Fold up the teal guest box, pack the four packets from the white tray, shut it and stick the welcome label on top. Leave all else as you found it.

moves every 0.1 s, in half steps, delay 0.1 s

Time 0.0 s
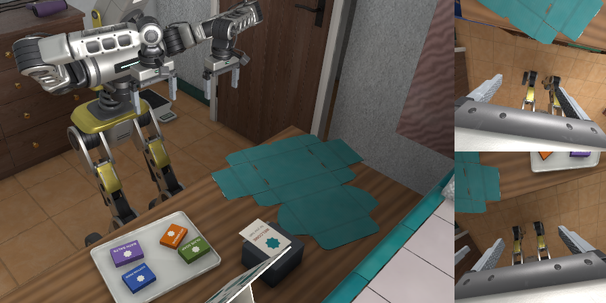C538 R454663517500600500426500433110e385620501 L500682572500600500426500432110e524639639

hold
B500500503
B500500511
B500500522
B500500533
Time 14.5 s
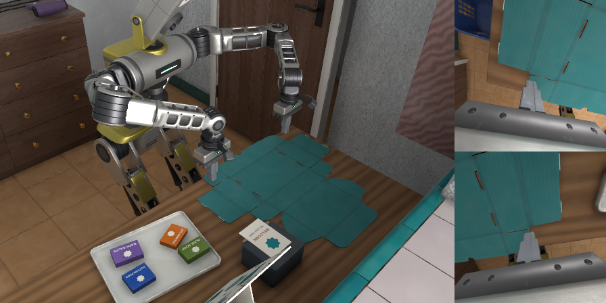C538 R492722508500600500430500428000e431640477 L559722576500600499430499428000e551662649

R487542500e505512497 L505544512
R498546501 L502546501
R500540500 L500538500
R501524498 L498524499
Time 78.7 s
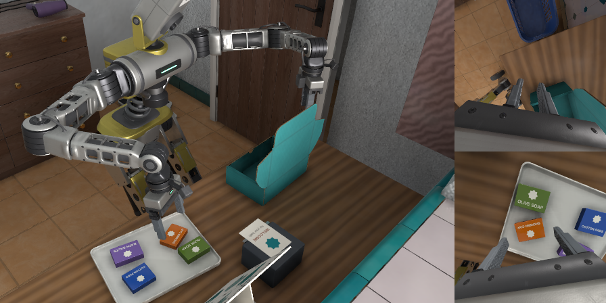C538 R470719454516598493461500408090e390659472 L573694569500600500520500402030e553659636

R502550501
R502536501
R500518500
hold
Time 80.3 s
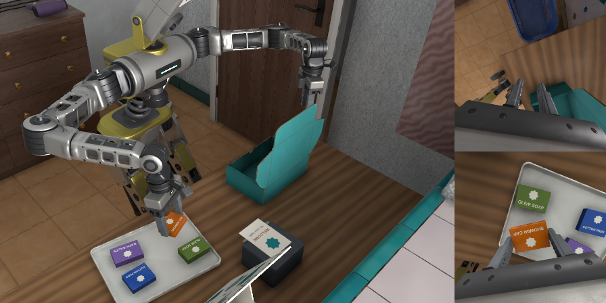C538 R470715454516598493461500408068e390657473 L573694569500600500520500402030e553659636

hold
hold
R518490518500504500500
R539480538500510500500
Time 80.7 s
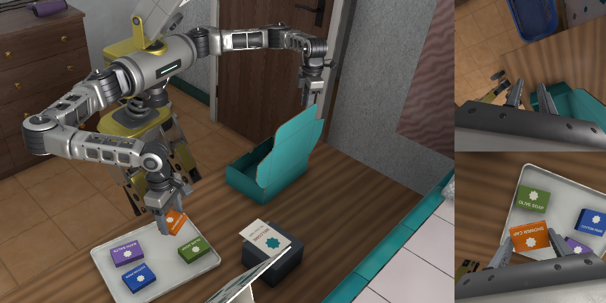C538 R471714455516598493460500408068e391657472 L573694569500600500520500402030e553659636

R559468561500516500500
R574464576500520500500e571466493
R582468584500522500500e584460497
R585474587500524500500
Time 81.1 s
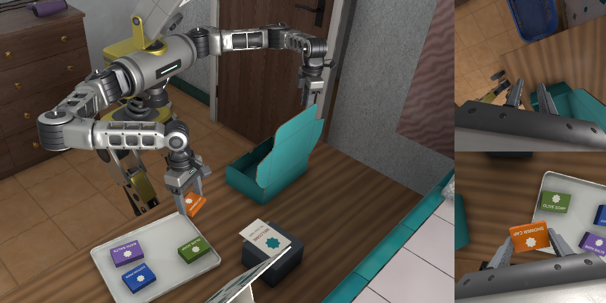C538 R486707470515598490448500415068e406651471 L573694569500600500520500402030e553659636

R587484588501522498500
R588492584501518498500
R591496583502512501500
R593498581502508501500e608484536
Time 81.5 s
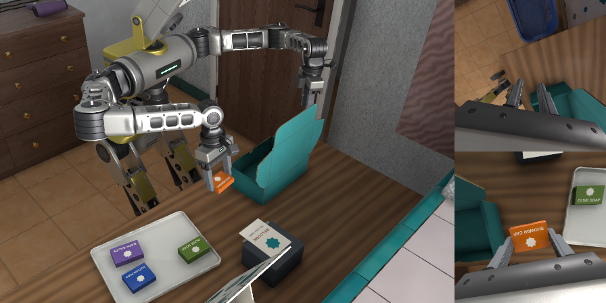C538 R506705489513598489437500423068e429646474 L573694569500600500520500402030e553659636

R593500581501506498500e607486546
R596498580e605490555
R596500580500502500500e602500563
R596500580500502500500
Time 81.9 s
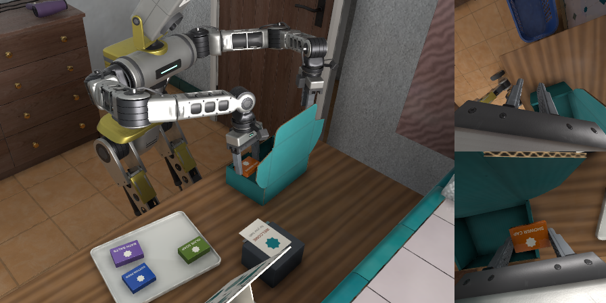C538 R527705506513599489434500425068e453644486 L573694569500600500520500402030e553659636

R596500580501502498500
R592500577501502498500
R577504564
R559512548
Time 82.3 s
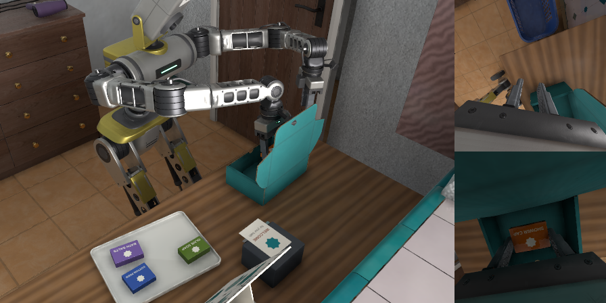C538 R546705523512599489433500426068e471648504 L573694569500600500520500402030e553659636

R538532526499500498500
R522554509
R513578498
R510592495500500500500
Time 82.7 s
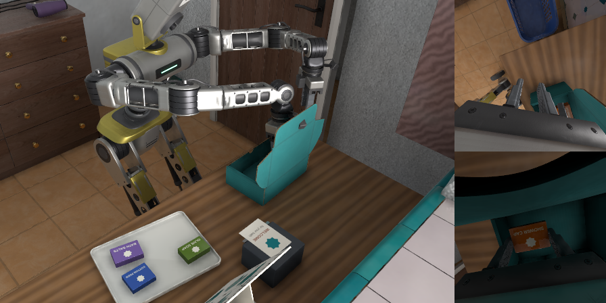C538 R552716526513598488433500426068e476655510 L573694569500600500520500402030e553659636

R506580495
R501554498500500500508
R501526498
hold
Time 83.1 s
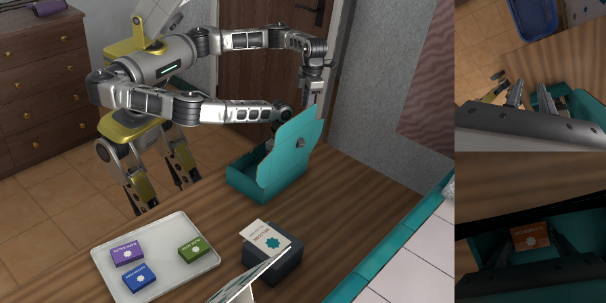C538 R553729525513598488433500426076e478662511 L573694569500600500520500402030e553659636

R500500500
hold
hold
R498472501 L500484492496488507500
R497442503 L503464484492474514503e498478487
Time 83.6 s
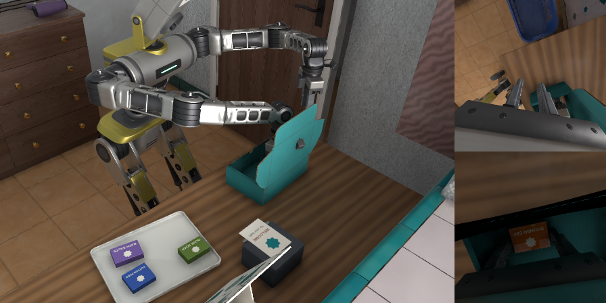C538 R552727526513598488433500426076e477661511 L573693568498600499523499403030e553658635

R494414505 L505446476488464519500e498472479
R491404504 L507436469485458523500e498470472
R485420496500502500500 L507434462484454527500e494466471
R473452484500506500500 L507436454483454528504e495476461
